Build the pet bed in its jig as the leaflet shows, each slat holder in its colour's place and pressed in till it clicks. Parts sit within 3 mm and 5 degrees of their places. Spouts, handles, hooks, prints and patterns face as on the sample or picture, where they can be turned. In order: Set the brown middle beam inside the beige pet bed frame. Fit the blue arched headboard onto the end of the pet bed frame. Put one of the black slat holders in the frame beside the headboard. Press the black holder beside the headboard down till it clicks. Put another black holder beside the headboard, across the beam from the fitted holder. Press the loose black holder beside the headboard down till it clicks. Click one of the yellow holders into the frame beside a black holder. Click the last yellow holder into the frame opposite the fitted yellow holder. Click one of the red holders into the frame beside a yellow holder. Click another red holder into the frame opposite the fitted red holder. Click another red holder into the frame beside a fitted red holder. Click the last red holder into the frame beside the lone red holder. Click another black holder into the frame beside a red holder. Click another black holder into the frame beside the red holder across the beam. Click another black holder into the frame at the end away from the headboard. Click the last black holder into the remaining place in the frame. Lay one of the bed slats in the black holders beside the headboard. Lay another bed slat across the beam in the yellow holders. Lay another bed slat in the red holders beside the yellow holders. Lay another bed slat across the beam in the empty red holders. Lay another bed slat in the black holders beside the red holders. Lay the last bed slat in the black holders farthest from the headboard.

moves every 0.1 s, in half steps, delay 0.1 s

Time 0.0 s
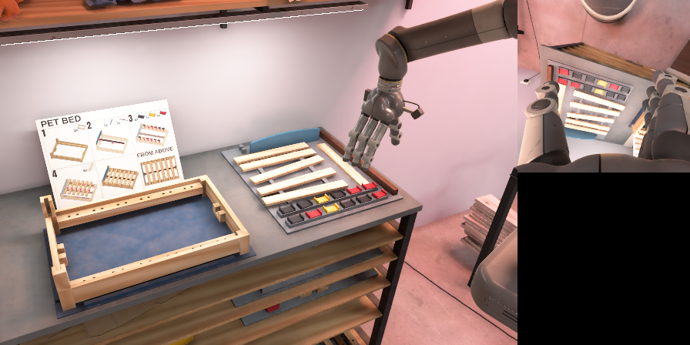C533 R588652523500600500426500433152t500408676i530590678m500590678r470590678e649546455

hold
B500500503
B500500511
B500500523
R498500498 B500500535
B500500545
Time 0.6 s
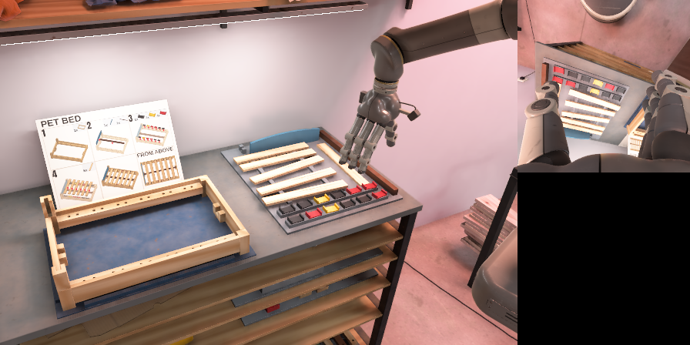C533 R583652519500600500429500430152t500408676i530590678m500590678r470590678e648546454

B500500554
B500500562
R500500498 B500500567
B500500572
B500500576
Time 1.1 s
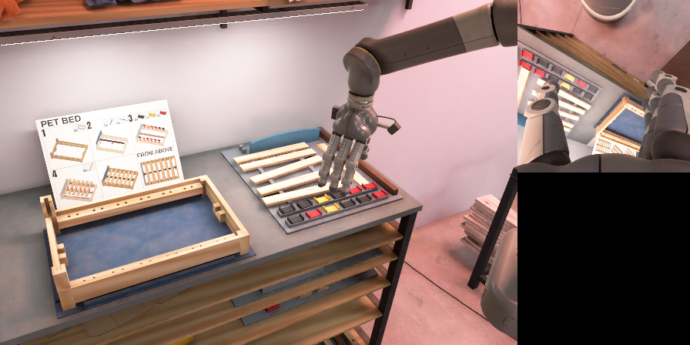C533 R563653495500600500447500415152t500408676i530590678m500590678r470590678e641546447

B500500577
B500500576
R500498500 B500500574
B500500570
B500500564
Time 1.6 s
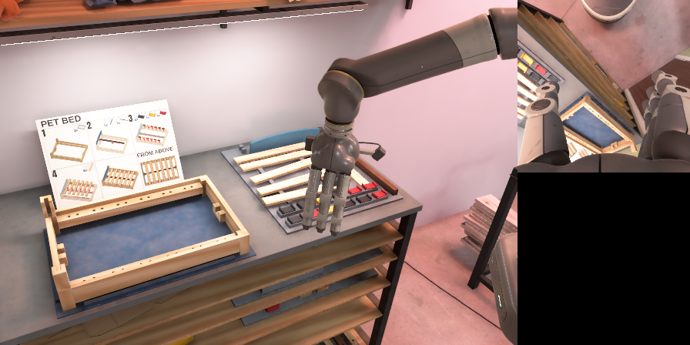C533 R545652455500600500476500403152t500408676i530590678m500590678r470590678e634546434

B500500557
B500500549
R500500502 B500500540
B500500530
B500500519
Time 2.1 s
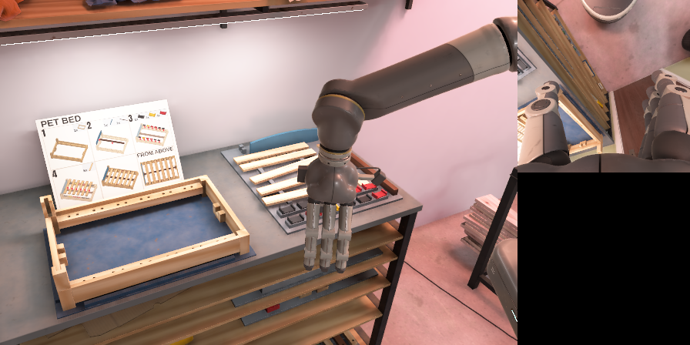C533 R540652431500600500494500400152t500408676i530590678m500590678r470590678e632546426

R500500502
R500500504 B504500501
B512500500
B522500500
B530500501
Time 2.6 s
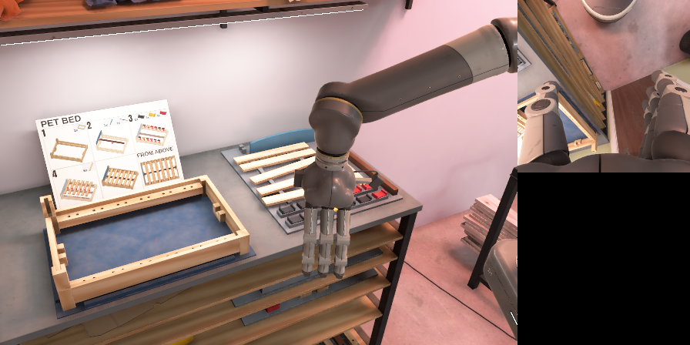C533 R537652430500600500495500400152t500408676i530590678m500590678r470590678e630546425

B538500502
B545500503
B551500503
B556500503
B561500504
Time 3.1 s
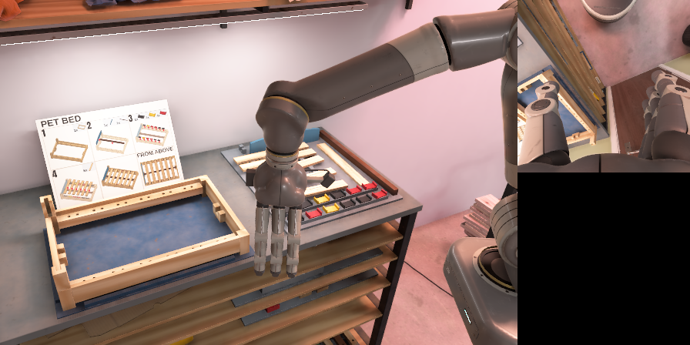C533 R509652430500600500496500400152t500408676i530590678m500590678r470590678e601546426

B565500504
B568500504
B568500504
B568500504
B567500504
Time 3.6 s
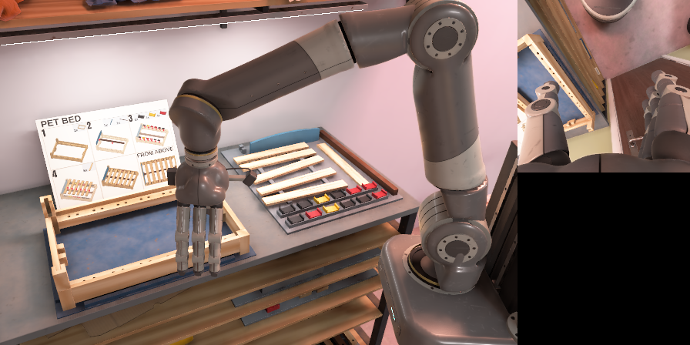C533 R472652429500600500497500400152t500408676i530590678m500590678r470590678e564546427

B565501504
B561501504
B556500502
B551500501
B545500502
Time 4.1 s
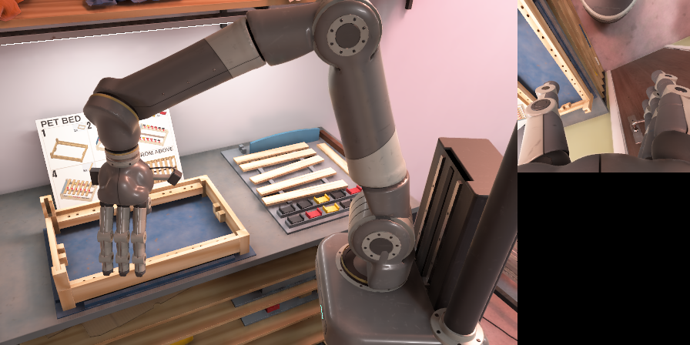C533 R439652428500600500499500400152t500408676i530590678m500590678r470590678e531546427

B538500502
B530500502
B522500502
B513500501
hold
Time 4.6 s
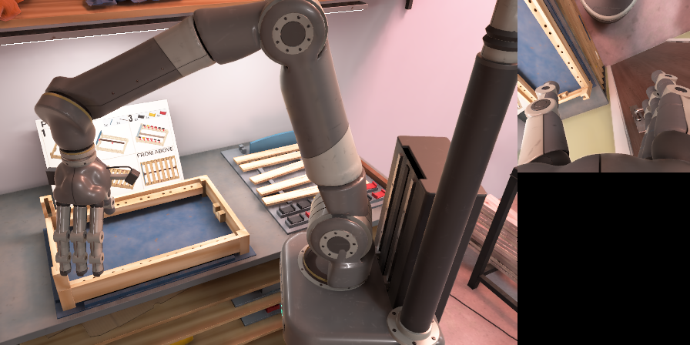C533 R423653427500600500499500400152t500408676i530590678m500590678r470590678e515546427

B500500494
B500500485
B500500474
R498502502 B500500465
B500500457
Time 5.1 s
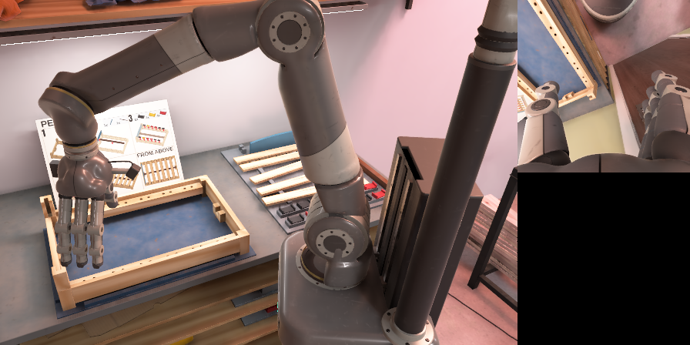C533 R424652437500600500492500400152t500408676i530590678m500590678r470590678e516546430

R502500502 B500500450
R500500502 B500500443
R500500502 B500500436
B500500430
B500500426
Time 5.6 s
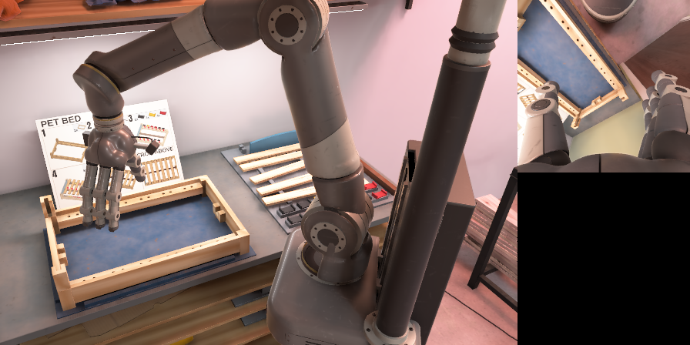C533 R430652464500600500472500404152t500408676i530590678m500590678r470590678e518546438

R500500502 B500500424
B500500421
B500500421
B500500422
B500500423
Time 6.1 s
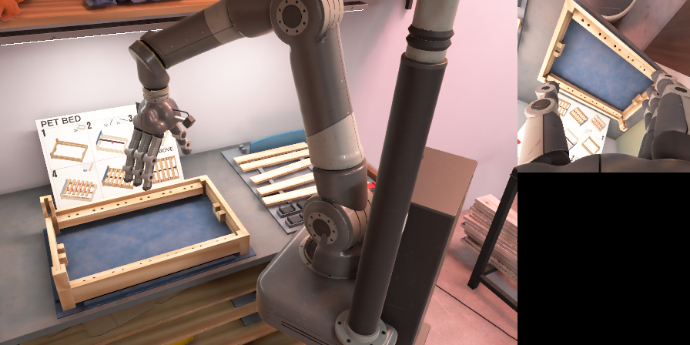C533 R451652504500600500443500418152t500408676i530590678m500590678r470590678e526546452

B500500426
B500500430
B500500435
B500500442
B500500450
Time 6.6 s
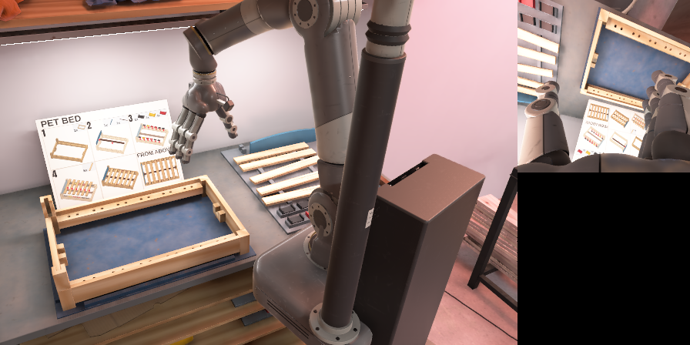C533 R476652530500600500423500436152t500408676i530590678m500590678r470590678e534546460

R498500498 B500500457
B500500466
B500500475
B500500485
R498498498 B500500494
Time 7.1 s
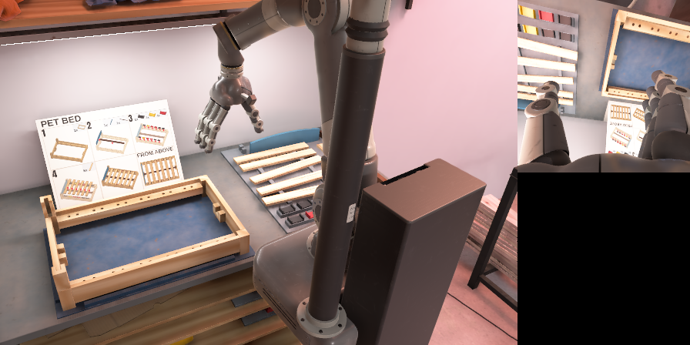C533 R489653539500600500416500445152t500408676i530590678m500590678r470590678e539546462

hold
hold
hold
hold
B500500502
B500500509
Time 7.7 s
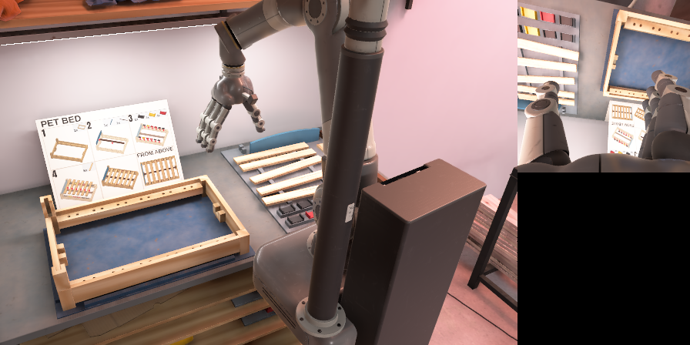C533 R489652539500600500416500445152t500408676i530590678m500590678r470590678e539546462

B500500520
R498500498 B500500532
B500500541
B500500549
B500500557
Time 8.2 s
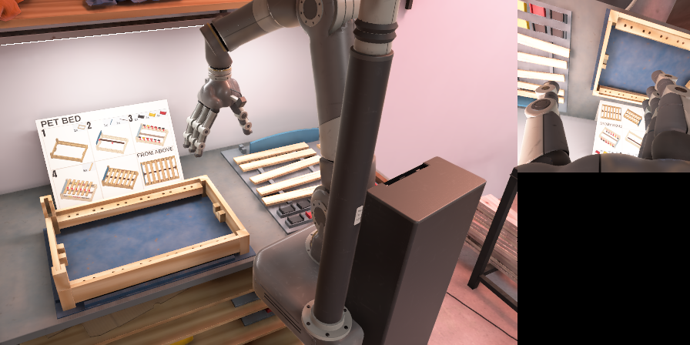C533 R476652530500600500423500437152t500408676i530590678m500590678r470590678e534546459

B500500564
R498500498 B500500570
B500500574
B500500576
B500500577
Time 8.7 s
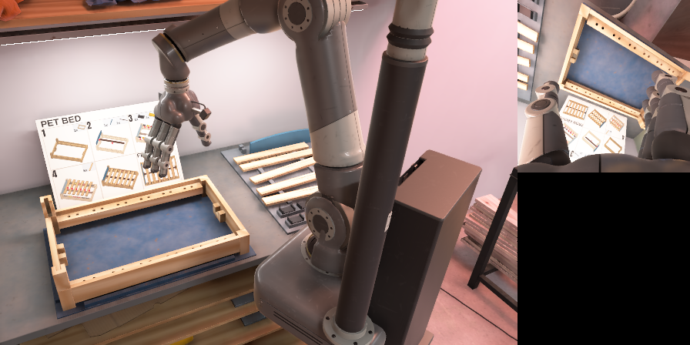C533 R453652508500600500439500420152t500408676i530590678m500590678r470590678e527546453

B500500577
B500500576
B500500573
B500500569
B500500562
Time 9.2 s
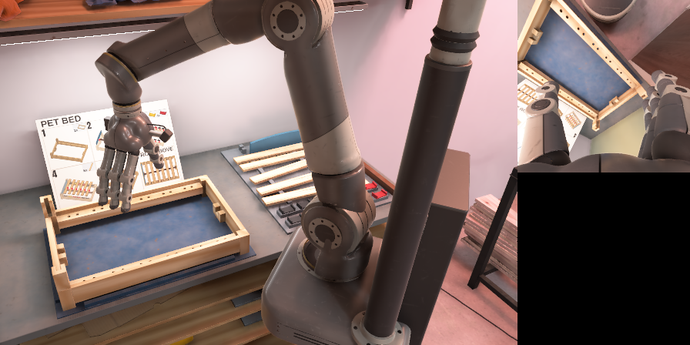C533 R432652470500600500468500405152t500408676i530590678m500590678r470590678e518546440

B500500555
B500500547
B500500538
R500500502 B500500528
R500500504 B500500518
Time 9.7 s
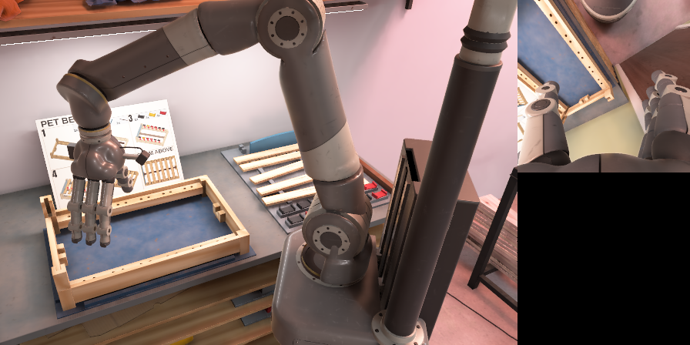C533 R426652447500600500485500401152t500408676i530590678m500590678r470590678e516546433

hold
B500500497
B501500488
B501500478
R500500504 B502500469
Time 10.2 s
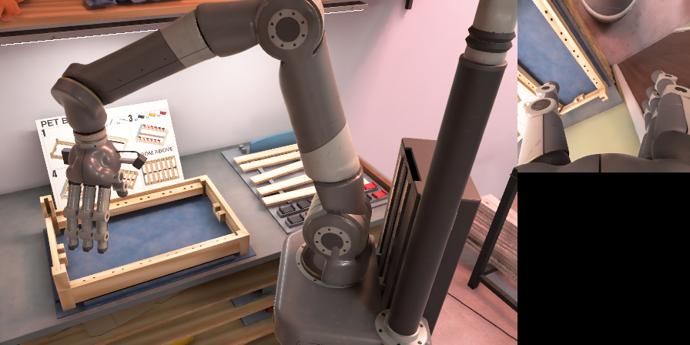C533 R425652446500600500486500401152t500408676i530590678m500590678r470590678e516546434

B502500461
B503500454
B503500447
B504500440
B504500434
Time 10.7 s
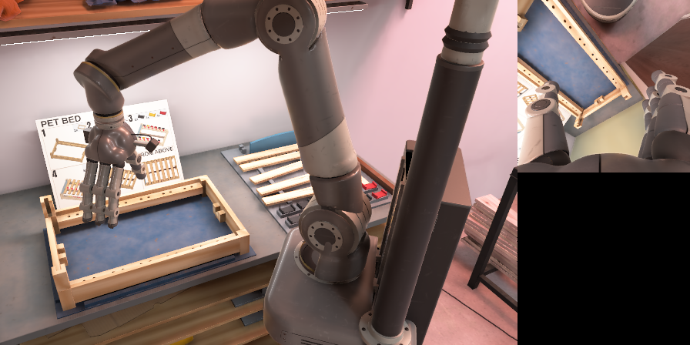C533 R430652469500600500469500405152t500408676i530590678m500590678r470590678e517546442

R502500502 B504500429
B504500426
B504500423
B505500422
B505500421
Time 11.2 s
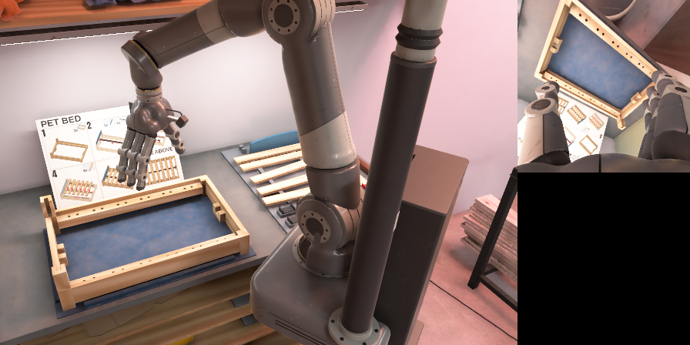C533 R446652505500600500443500418152t500408676i530590678m500590678r470590678e522546454

B505500421
B504500421
R500498500 B504500423
B505500427
B505500431
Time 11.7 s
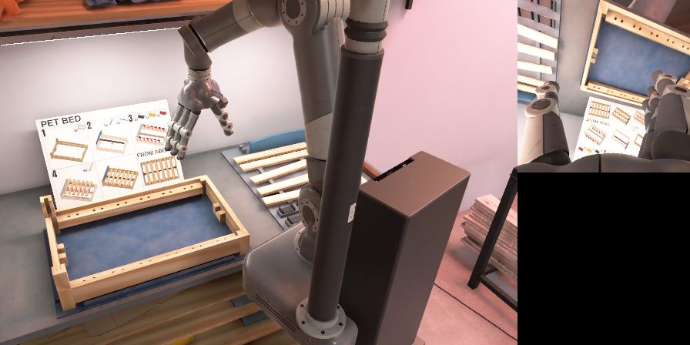C533 R470652533500600500423500436152t500408676i530590678m500590678r470590678e529546462

B504500436
B503500443
B503500450
B503500457
R498500500 B502500464
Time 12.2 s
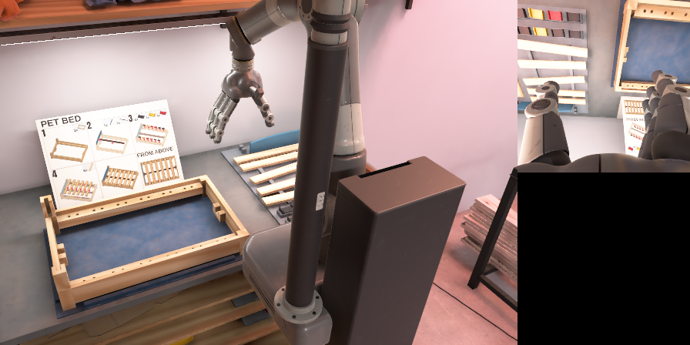C533 R497652551500600500410500456152t500408676i530590678m500590678r470590678e537546469

B502500473
B501500482
R496500498 B501500491
hold
hold
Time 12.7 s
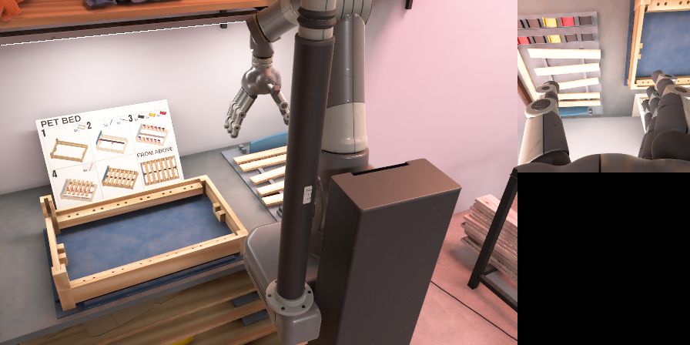C533 R508652557500600500407500464152t500408676i530590678m500590678r470590678e541546471

hold
R502500500t500501500i500499500m500499500r500499500
R508504505500508500500t500509500i500491500m500491500r500491500
R517508513500516500500t500512500i500488500m500488500r500488500
R528514520500524500500t500510499i500489499m500489499r500489499
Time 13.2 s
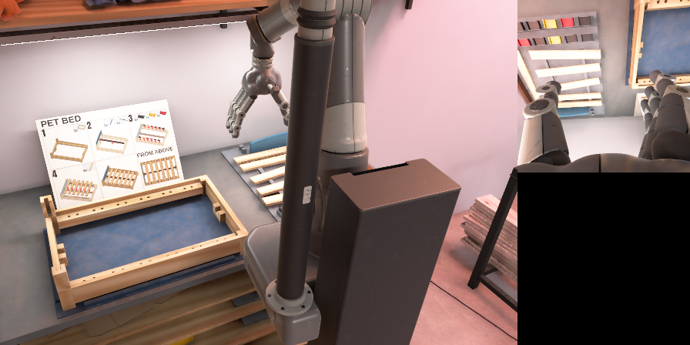C533 R509653558500600500405500470142t500416677i530581679m500581679r470581679e541546472

R534518523500530502500t500508499i500490499m500490499r500490499
R538520527500534502500t500507500i500489500m500489500r500489500
R540520529500538500500t500507500i500488500m500488500r500488500
R542520529500538500500t500507500i500488500m500488500r500488500
R542522527500536500500t500508499i500488500m500488500r500488500
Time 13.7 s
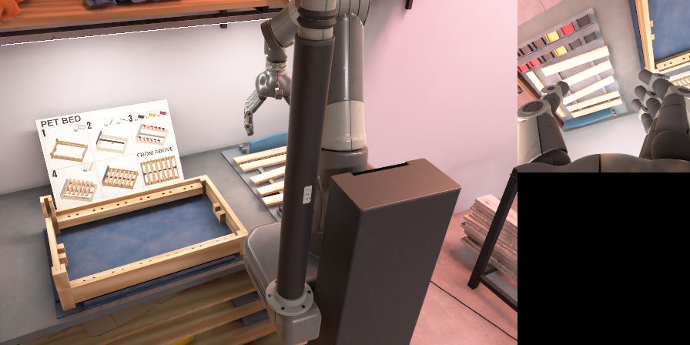C533 R520659566499600500400499503113t500427676i530563678m500563678r470563678e542549478

R542520527502536500500t500508499i500488500m500488500r500488500
R540520527502536500500t500509499i500488500m500488500r500488500
R540520527500536502500t500510500i500488500m500488500r500488500
R540520529500536502500t500511500i500488500m500488500r500488500
R542520529500536500500t500511500i500488500m500488500r500488500
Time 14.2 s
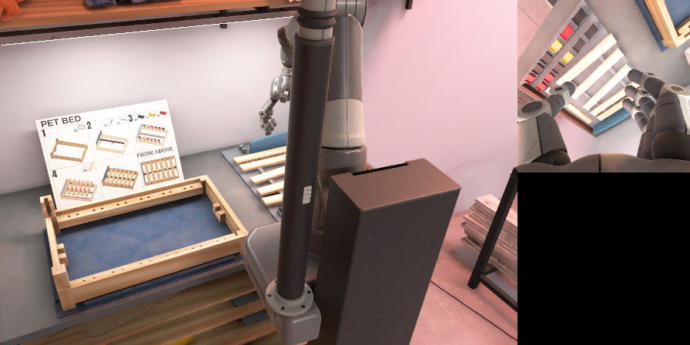C533 R531664573498600500407498538082t500440676i530545678m500545678r470545678e543552485

R540520527502536500500t500511500i500488500m500488500r500488500
R540520527502536500500t500512500i500489500m500489500r500489500
R540520527500536500500t500512500i500495500m500495500r500495500
R540522527500538500500t500512500i500496500m500496500r500496500
R540520529502536500500t500512500
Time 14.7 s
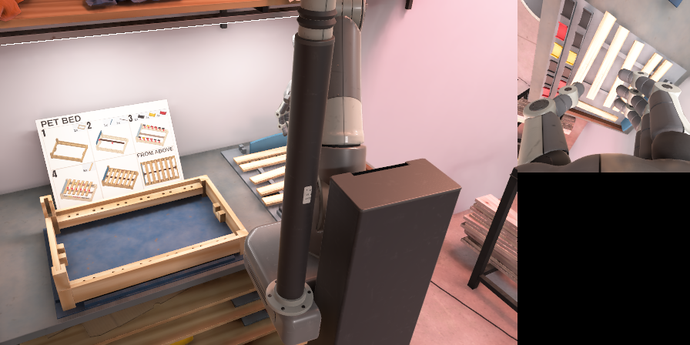C533 R541670580498600500424498565054t500455676i530532678m500532678r470532678e544555491

R540518527502536500500t500501500i500499500m500499500r500499500
R538520527502536500500t500509498i500494499m500494499r500494499
R540522527502536500500t500504500i500499500m500499500r500499500
R540520527502536500500t500505500i500501500m500501500r500501500
R540520527502536500500t500503500i500499500m500499500r500499500
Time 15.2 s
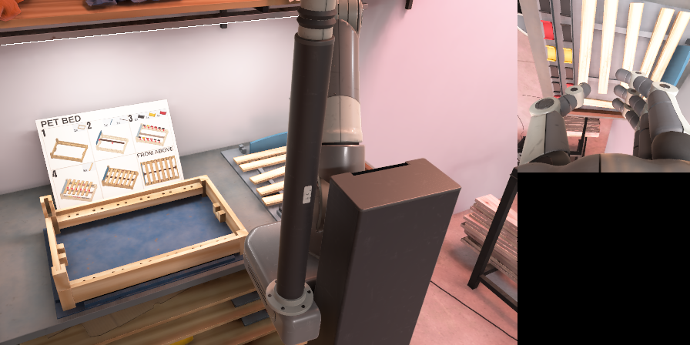C533 R554676589499600502455498589041t500465675i530529678m500529678r470529678e545561501

R540520529502536500500t500512497i500494499m500494499r500494499
R540522529500536500500t500501500i500501500m500501500r500501500
R540520529500536500500
R540520527502538500500
R540520527502536500500t500498501
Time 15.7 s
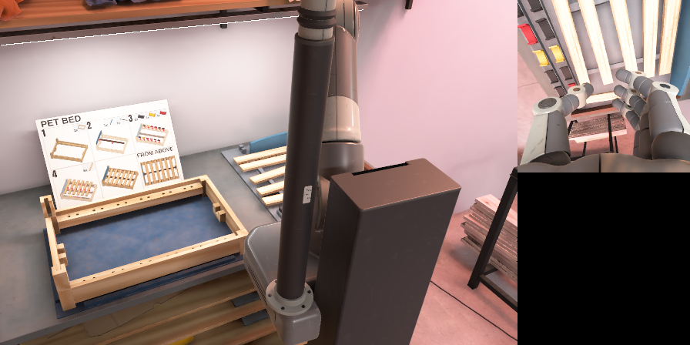C533 R565682597500600503489497599038t500468675i530530678m500530678r470530678e547568509

R540520527502536500500
R538520527502536500500
R540520527502536500500
R540520527502536500500
R542520529502536500500
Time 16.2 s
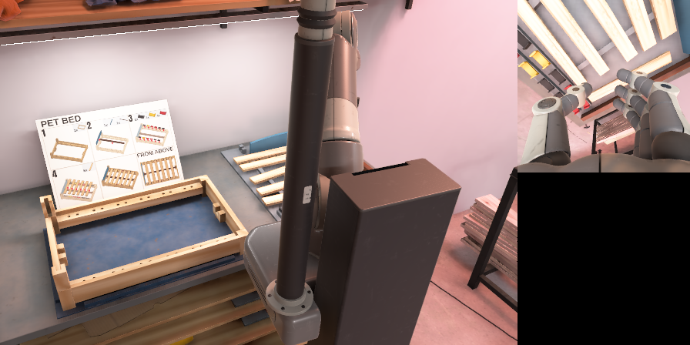C533 R575687604500600503521497598039t500467676i530530678m500530678r470530678e548575515

R540520529502536500500
R540520527502536498500
R538520527502536498500
R538520527502538500500
R540522529502536500500
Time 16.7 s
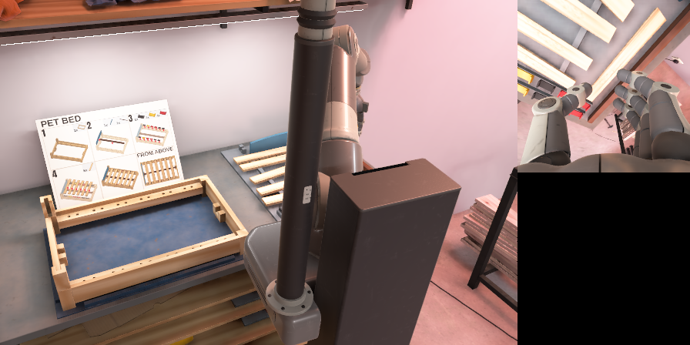C533 R587693613502600503557496582039t500467676i530530678m500530678r470530678e552587525

R542522529502536500500
R538522527502536500500
R538522527500536498500
R538524527500536498500
R534524523502532500500
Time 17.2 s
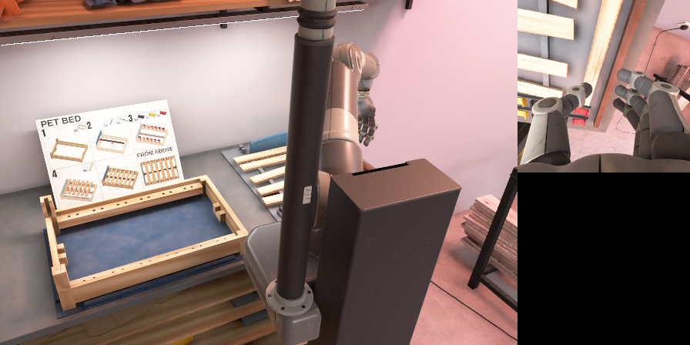C533 R598700620504600502582496557039t500467676i530530678m500530678r470530678e557603532

R528524518502528500500
R519526512502518498500
R509528507
R504518504
hold
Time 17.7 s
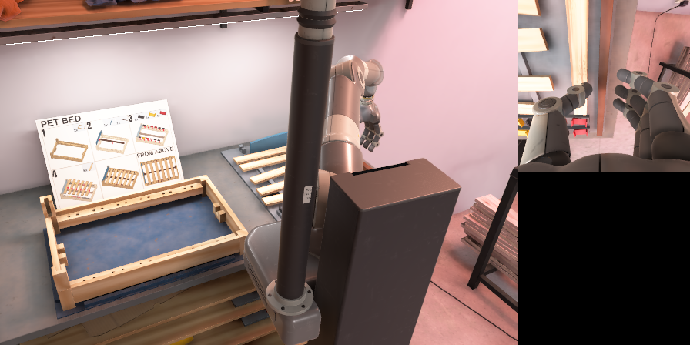C533 R603706623505600502589495545039t500467676i530530678m500530678r470530678e561612535

hold
hold
R502532496t500503500i500497500m500497500r500497500
R505560492500502502500t500503499i500499500m500499500r500499500
R505562494t500503500i500498500m500498500r500498500
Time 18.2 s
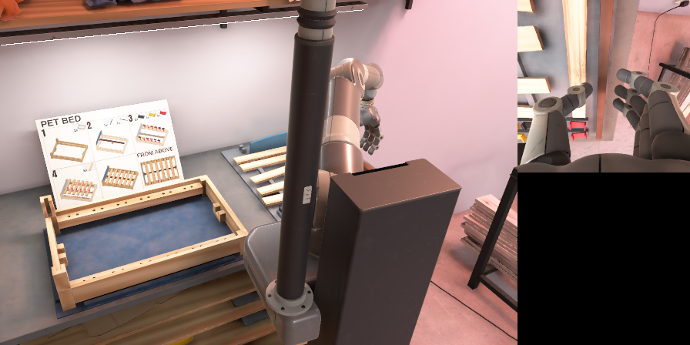C533 R603713623504600502589495545036t500469676i530529678m500529678r470529678e561614535

R502540500t500504499
R498524500t500509498i500496499m500496499r500496499
R498516500t500501500i500499500m500499500r500499500
R500508500t500505499i500497500m500497500r500497500
Rt500497502i500500501m500500501r500500501
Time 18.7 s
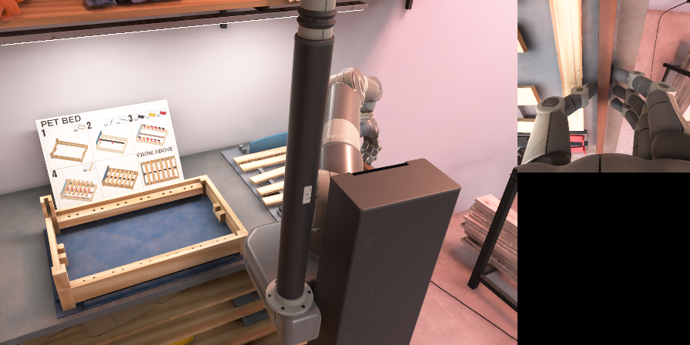C533 R604720623504600502589495544028t500475675i530526677m500526677r470526677e562618536

hold
Rt500501501i500497500m500497500r500497500
Rt500505500i500489500m500489500r500489500
hold
Rt500505500i500495500m500495500r500495500
Rt500501500
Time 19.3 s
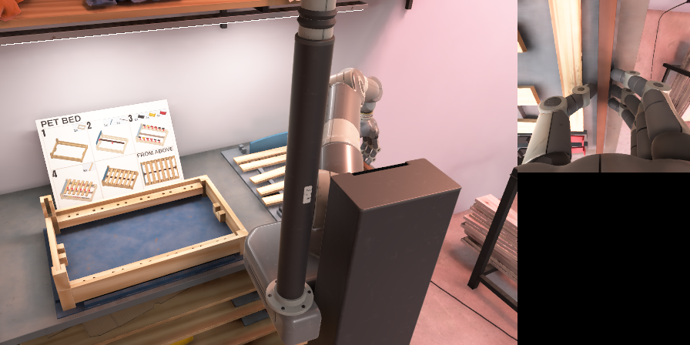C533 R604720623504600502589495545018t500477676i530518678m500518678r470518678e562618536

Rt500506498i500498499m500498499r500498499
Rt500511496i500494498m500494498r500494498
Rt500515494i500492497m500492497r500492497
hold
R500496500t500515494i500492497m500492497r500492497
R500490500
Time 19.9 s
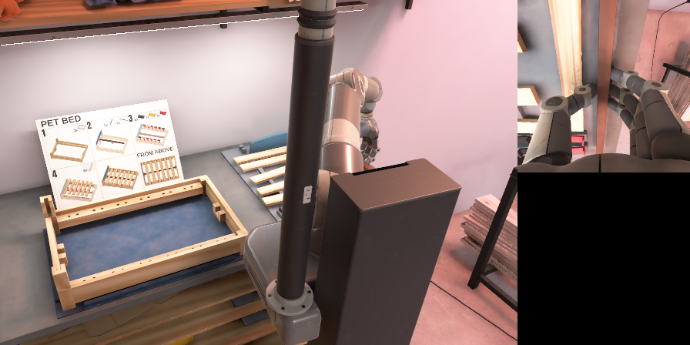C533 R604720623504600502589495545015t500479675i530517678m500517678r470517678e562618536

R500478500
R500468498
R498450498
R496438496
R483432487500494498500
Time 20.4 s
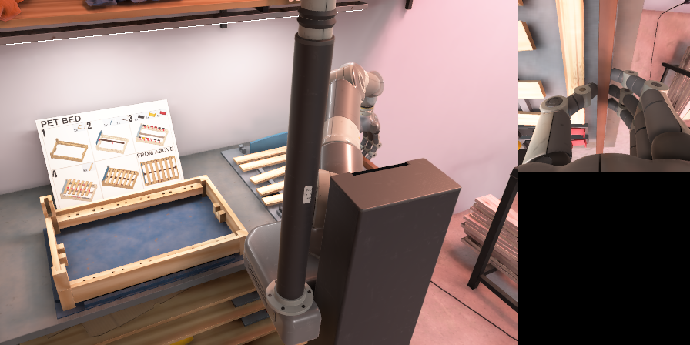C533 R604713622504600502589495544015t500479675i530517678m500517678r470517678e561613535

R464436473502488496500
R438450459502484496500
R421468446502480496500
R413486441502476496500
R411494439502476496500
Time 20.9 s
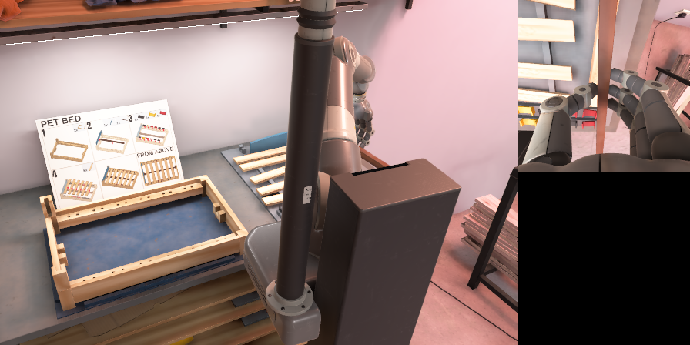C533 R591699614507600505583491555015t500479675i530517678m500517678r470517678e549591527

R411496437504478496500e440436451
R409496437504476496500
R409496437502476496500
R411496439502478498500
R411498441504478498500
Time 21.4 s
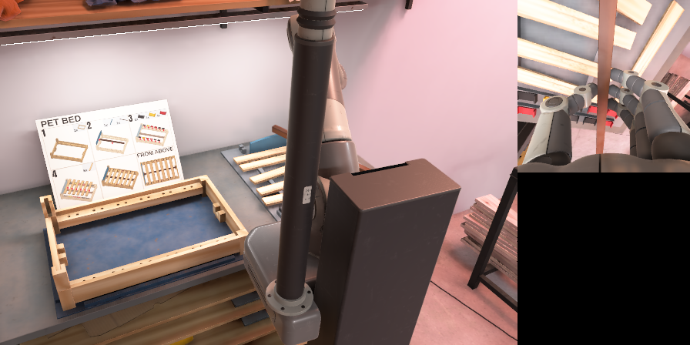C533 R564697595509599512566485573015t500479675i530517678m500517678r470517678e532570509

R411498439504476498500
R409496437504476498500
R409496439504476498500
R411496441504478498500
R411498441504478498500
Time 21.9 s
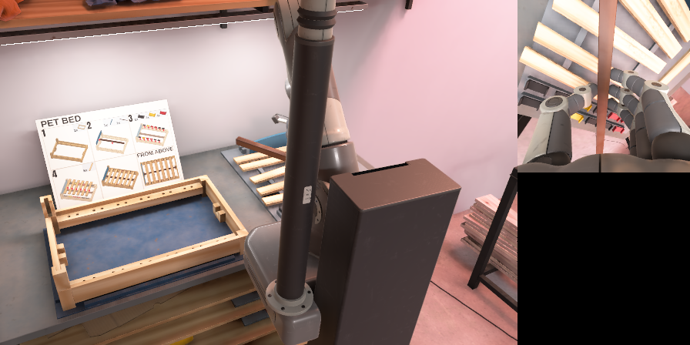C533 R541697580509598518549480585015t500479675i530517678m500517678r470517678e525561496

R411498439504476498500
R411498439504476498500
R411496441504478500500
R411496441504478500500
R411498441506476500500
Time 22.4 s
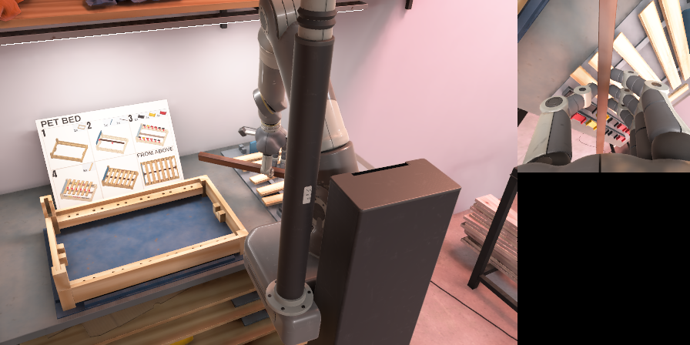C533 R514696561506597525527474593015t500479675i530517678m500517678r470517678e517554478

R411498439506476500500
R411496439504476500500
R411496441504476500500
R411498443506478502500
R411498441506478502500
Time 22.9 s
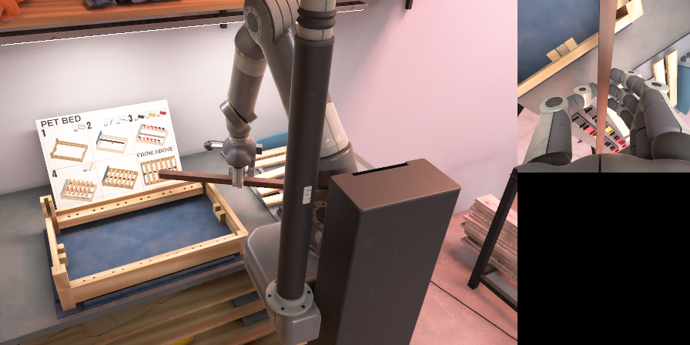C533 R489696545500595531505469595015t500479675i530517678m500517678r470517678e510552465

R411496441504476502500
R411496441504476502500
R411496443506476502500
R409498441506476502500
R409498441504478504500
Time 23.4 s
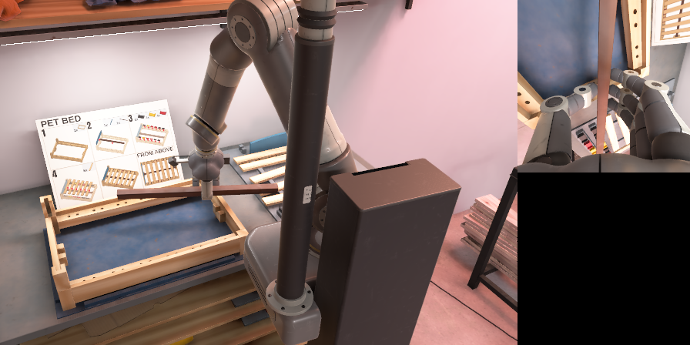C533 R464695528492593536484463592015t500479675i530517678m500517678r470517678e503553452

R411498443504478504500
R411498443506476503500
R413498445506476503500
R424504450504480502500
R439510461502484502500
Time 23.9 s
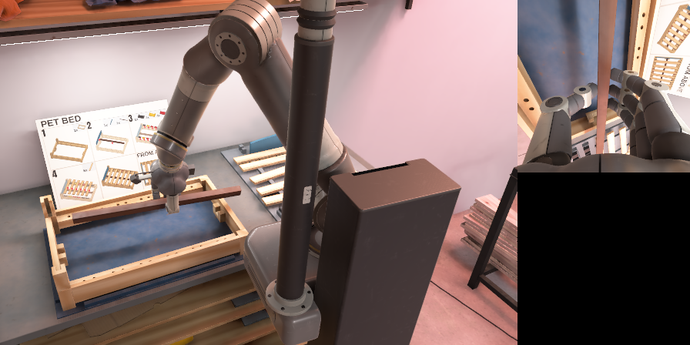C533 R441695514482591538467459585015t500479675i530517678m500517678r470517678e498555444

R462518475502490502500
R481522488500496502500
R494516497
hold
hold
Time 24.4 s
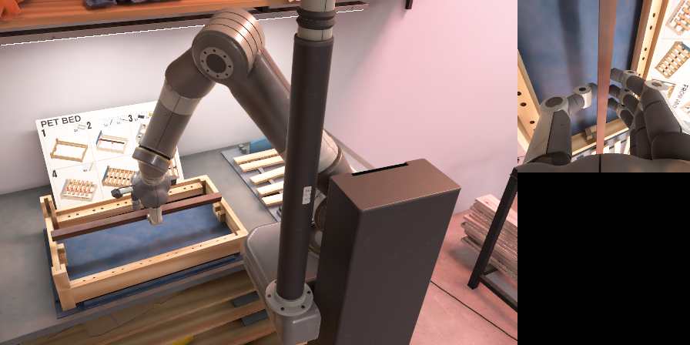C533 R431699508479590537461457581015t500479675i530517678m500517678r470517678e492559441

hold
R500508502500498500500
R500518504
R500520504
R502518502
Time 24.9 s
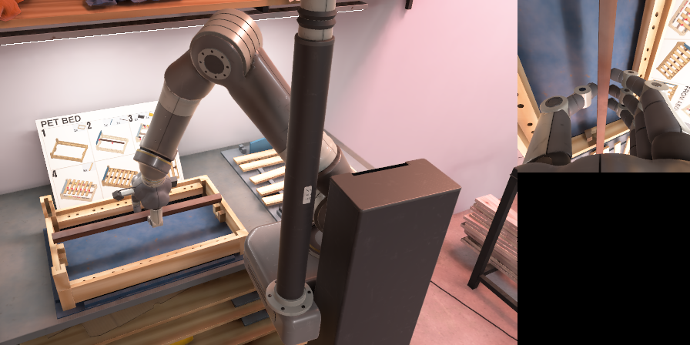C533 R431701508479590537460457581015t500479675i530517678m500517678r470517678e490560442

R506514502
R508510503
R506512502
R502516500500500498500
R500520500502500496500
